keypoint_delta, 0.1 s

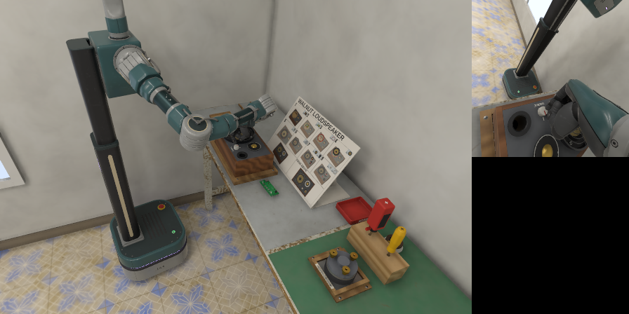R 29 764 1078, -1 100 1, -92 -2 40, 0, tips 21 44 80, 16 54 126, 6 44 75, -10 40 66, -22 39 60. Base. Camera 898, 2 62 79, 100 -3 0

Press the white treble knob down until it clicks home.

R497479497505499498497499502t500500500i501495499m500500500r500499500l499500501 B500500500
